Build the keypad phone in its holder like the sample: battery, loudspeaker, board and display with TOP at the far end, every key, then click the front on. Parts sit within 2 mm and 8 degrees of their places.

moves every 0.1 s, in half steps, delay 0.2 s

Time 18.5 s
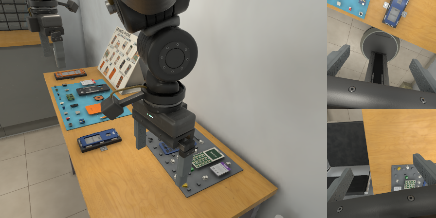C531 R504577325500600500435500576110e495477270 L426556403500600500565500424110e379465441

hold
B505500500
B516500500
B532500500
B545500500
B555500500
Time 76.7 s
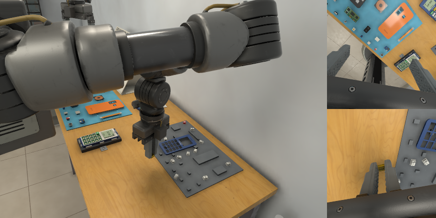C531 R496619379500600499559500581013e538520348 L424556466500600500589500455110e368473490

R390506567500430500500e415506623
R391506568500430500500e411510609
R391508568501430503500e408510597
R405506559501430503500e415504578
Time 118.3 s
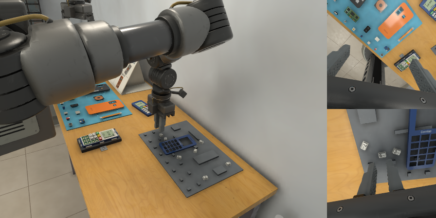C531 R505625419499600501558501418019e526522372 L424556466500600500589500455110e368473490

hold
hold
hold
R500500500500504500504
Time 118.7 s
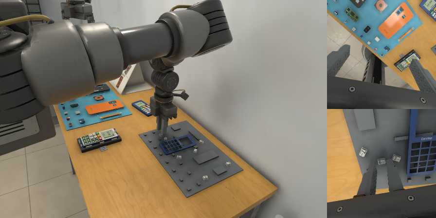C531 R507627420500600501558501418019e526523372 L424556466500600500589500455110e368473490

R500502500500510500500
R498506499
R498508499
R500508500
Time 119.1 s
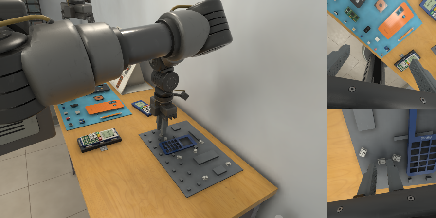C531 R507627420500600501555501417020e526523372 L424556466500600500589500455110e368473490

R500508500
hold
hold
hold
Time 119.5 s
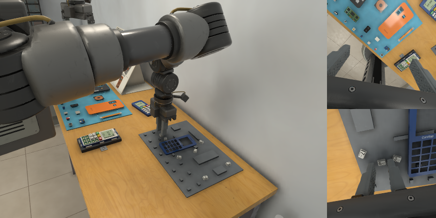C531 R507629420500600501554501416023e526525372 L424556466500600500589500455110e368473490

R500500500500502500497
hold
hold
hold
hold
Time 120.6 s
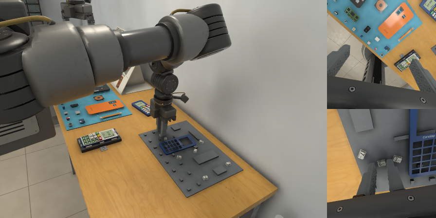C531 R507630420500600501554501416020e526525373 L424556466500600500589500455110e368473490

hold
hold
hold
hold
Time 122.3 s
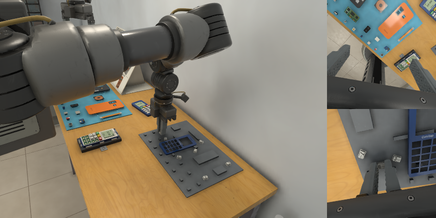C531 R506628420500600501553501415013e526524372 L424556466500600500589500455110e368473490

R413478474e481478520
R396486467500502500500
R383490465
R376494462499502502500
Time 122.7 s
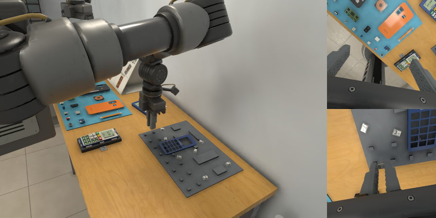C531 R494620416500600501553501415013e525518373 L424556466500600500589500455110e368473490

R376502462
R378506463497502501500
R385510466e428514567
R399508469500502500500e430512559
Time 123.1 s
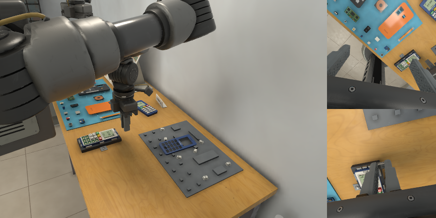C531 R471619409500600501552501415013e517519382 L424556466500600500589500455110e368473490

R422510476e443512545
R442516482
R463520488499502502500
R483524494
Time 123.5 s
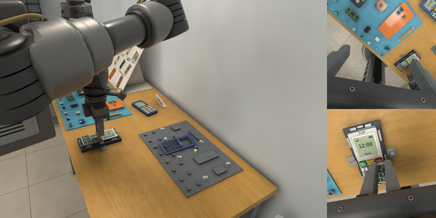C531 R451621403500600501551501414013e503522394 L424556466500600500589500455110e368473490

R498520499
R500516500
R500508500
hold
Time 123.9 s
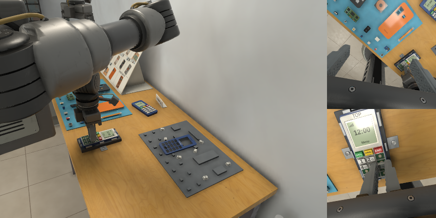C531 R446625401499600500551501414013e499526397 L424556466500600500589500455110e368473490

hold
R501502498
R501502498500500500505
hold
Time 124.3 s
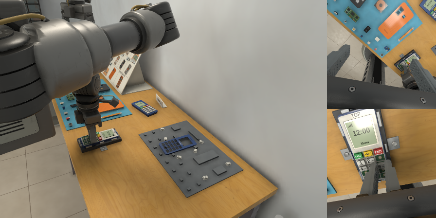C531 R446626401499600501551501414013e499527397 L424556466500600500589500455110e368473490

R500500500
hold
R500498500
R500486500
R503474499500500500504
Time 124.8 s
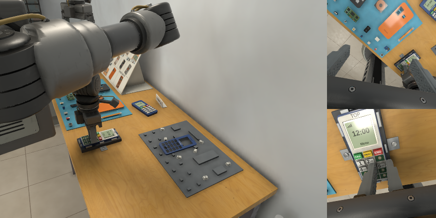C531 R446627401499600501551501414018e499527397 L424556466500600500589500455110e368473490

R516472504500504500500
R535480506500510500500
R560488510500516500500
R580492516500520500500
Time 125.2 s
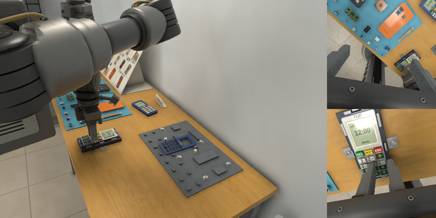C531 R447623402499600501550501413022e500524396 L424556466500600500589500455110e368473490

R602492520500522500500
R621490523500524500497e572480429
R630494523500524500500
R629498525501522498500
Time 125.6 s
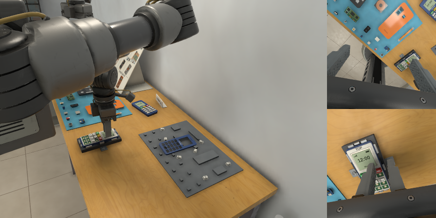C531 R462621405499600500539501408022e512521387 L424556466500600500589500455110e368473490

R627504524501522498500
R625508523501522498500
R614514522500524500500
R596520518500522500500e517510475
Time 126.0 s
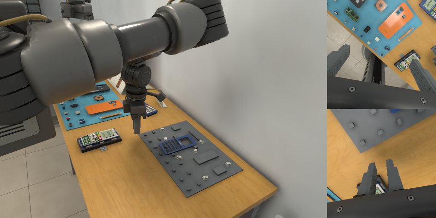C531 R487620409500600501524501403019e525519373 L424556466500600500589500455110e367473490

R571530514501520498497e512518486
R549534509501514498500
R525526504
hold
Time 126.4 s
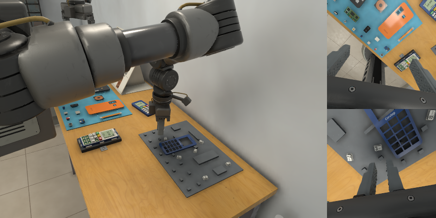C531 R507624413500600501509501400016e530522366 L425556466500600500589500455110e367473490

hold
hold
hold
hold
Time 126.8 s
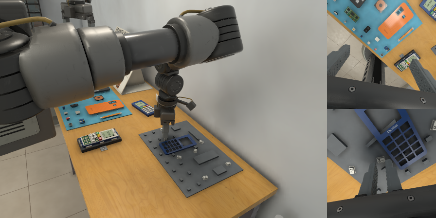C531 R510627414500600501506501400016e530525366 L424556466500600500589500455110e368473490

hold
R497508501
R495514502
R496520500
R497518501
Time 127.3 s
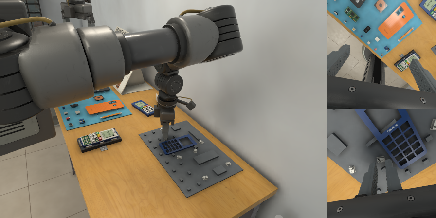C531 R510628414500600501506501400016e530525366 L424556466500600500589500455110e368473490

R500514500
R500508500
R501504498
hold
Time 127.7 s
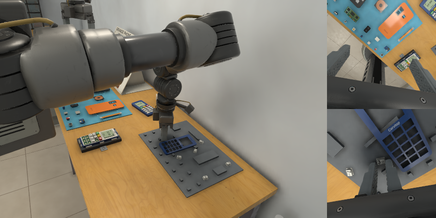C531 R509631414500600501506501400016e530528367 L424556466500600500589500455110e368473490

hold
hold
R500500500500500500497
hold
hold
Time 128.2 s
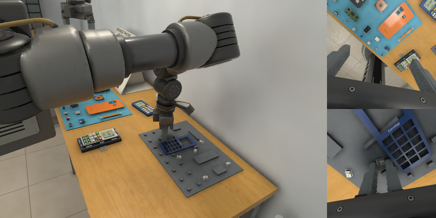C531 R509632414500600501506501400016e530528367 L424556466500600500589500455110e368473490

R500500500500500500497
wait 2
R500492500
R500476500
R492460498500498500500
R475450496500494500500
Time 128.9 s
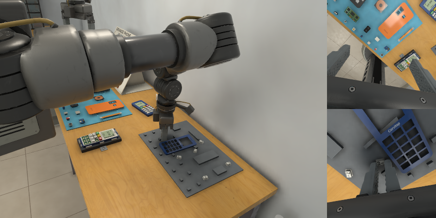C531 R509632414500600501506501400013e530528367 L424556466500600500589500455110e368473490

R453452492500488500500
R432462488500482500500
R412478482500478500500e476478530
R392486479500476500500
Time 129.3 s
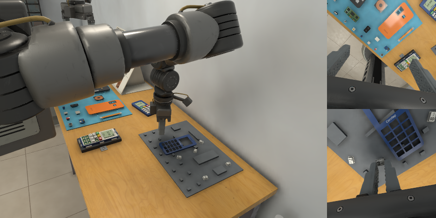C531 R505623413500600501510501400013e530522366 L424556466500600500589500455110e368473490

R379492477500478500500
R375494477499478502500
R375500477499478502500
R373506476499476502500e425508576
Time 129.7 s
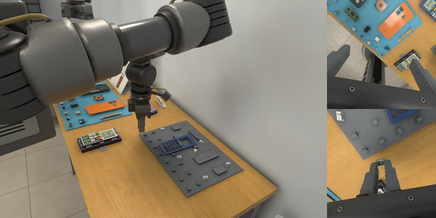C531 R485619409500600501525501403013e524519374 L424556466500600500589500455110e368473490

R384510477500476500500
R398508480500476500500
R420510484500480500500
R443516489499484502500
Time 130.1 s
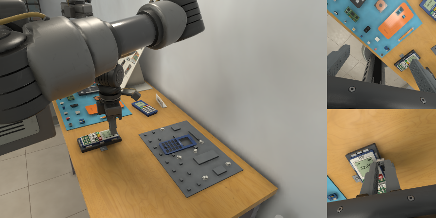C531 R461620405500600501540501408013e511520388 L425556466500600500589500455110e368473490

R463520493499490502500
R484522496
R496520498
R500516500
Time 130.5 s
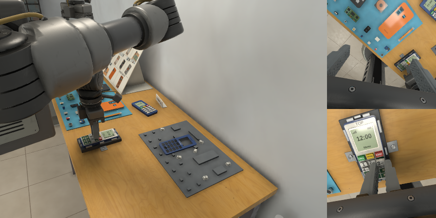C531 R448623402499600501550501414013e501524396 L424556466500600500589500455110e368473490

R500510500
hold
hold
hold
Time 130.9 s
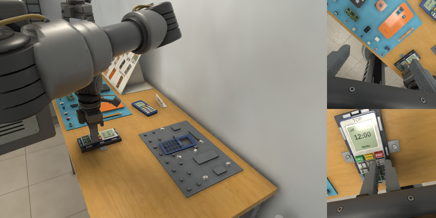C531 R447626402499600501551501414013e500527396 L424556466500600500589500455110e368473490

hold
R500500500500500500506
hold
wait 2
R500498500
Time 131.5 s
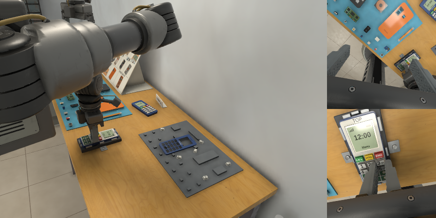C531 R447626402499600501551501414019e501527396 L424556466500600500589500455110e368473490

R500488500
R502476501500500500497
R515474505500504500500
R534480513500512500500
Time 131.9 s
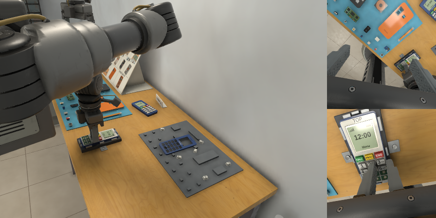C531 R447626402499600501551501414019e501527396 L424556466500600500589500455110e368473490

R557486525500520500500
R575490534500526500500
R596492544500528500500e556484452
R613492551500530500500e556482448
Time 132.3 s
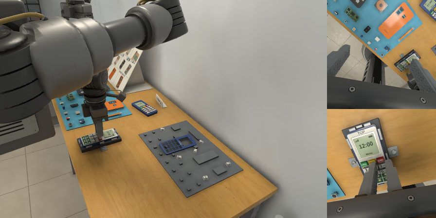C531 R453621405500600501544501410016e506522392 L424556466500600500589500455110e368473490

R622494555500530500500
R622498555500530500500
R622504555501530498500
R620510554501530498500
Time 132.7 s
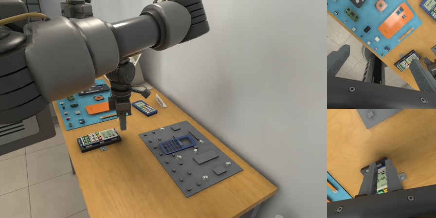C531 R474620414499600500526501403016e517520383 L424556466500600500589500455110e368473490

R606514547501528498500
R589518541501528498500
R565528531501524498500e497520505
R547536522500518500500
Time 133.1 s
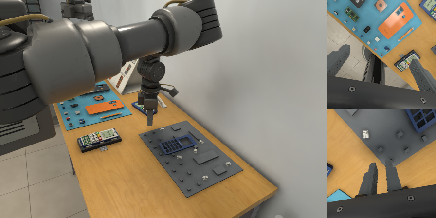C531 R497621425500600500505500400016e522522377 L424556466500600500589500455110e368473490

R525526513
hold
R500500500501500498500
hold
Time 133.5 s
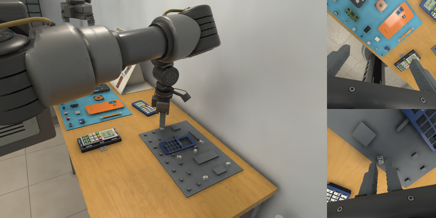C531 R508627430500600500493500400016e521526378 L424556466500600500589500455110e367473489

hold
R500514500500504500500
R500528500500506500500
R498528499500506500500
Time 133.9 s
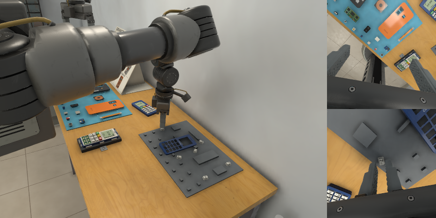C531 R508627430500600501493501400016e521526378 L424556466500600500589500455110e367473489

R500516500
hold
R500500500500500500497
hold
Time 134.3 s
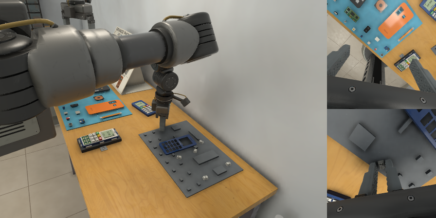C531 R508632430500600501489501401016e521530379 L425556466500600500589500455110e367473489

hold
R500500500500500500497
hold
R501500498500500500497
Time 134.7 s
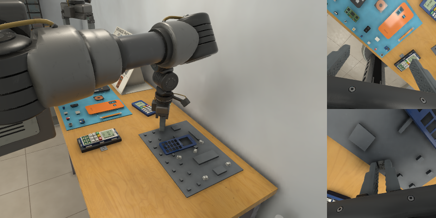C531 R508632430500600500489501401013e521530379 L424556466500600500589500455110e367473489

hold
hold
R500498500
R500484500
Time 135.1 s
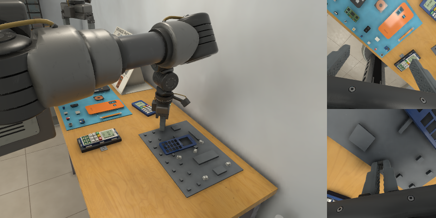C531 R508632430500600500489500401008e521530379 L424556466500600500589500455110e367473489

R496468500500496500500
R485454495500482500500
R467450490500464500500
R447458484500440500500
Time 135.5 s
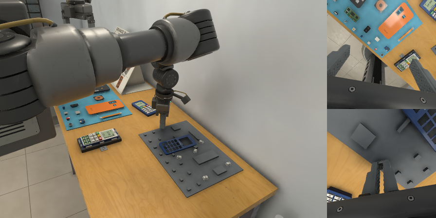C531 R507628430500600500491500400008e521528378 L424556466500600500589500455110e367473489

R429472477500420500500
R408484469500410500500e478462518
R393488464500408500500
R385490462500408500500
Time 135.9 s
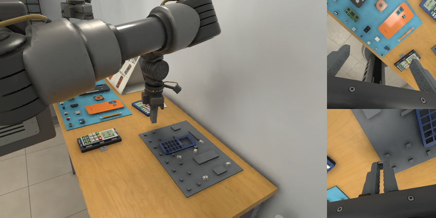C531 R496620426500600501534501406008e520520378 L424556466500600500589500455110e367473489

R382494463499408502500
R384498463499408502500
R385504462499410502500e440490548
R385506462500410500500
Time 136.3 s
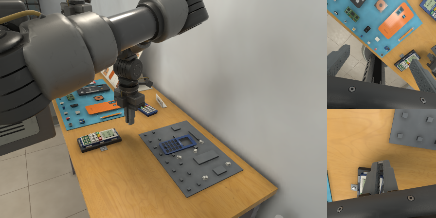C531 R474619419500600501584500445008e513515384 L424556466500600500589500455110e368473490

R385508462500410500500
R396508465500408500500e436524546
R413508472499412502500e453542535
R438512480499426502500e472552524
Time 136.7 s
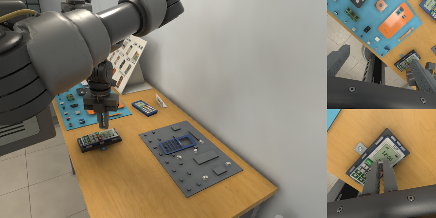C531 R454620412500600500600500496008e500513395 L424556466500600500589500455110e368473490

R456518485500444500500e479554519
R478520491500470500500e488550510
R490522497e498540504
R500518500e500526500
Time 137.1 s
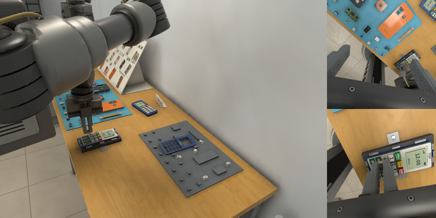C531 R439623407500600500587500549008e493522400 L425556466500600500589500455110e368473490

R501514498e500516500
Re500506500
R500502500
hold
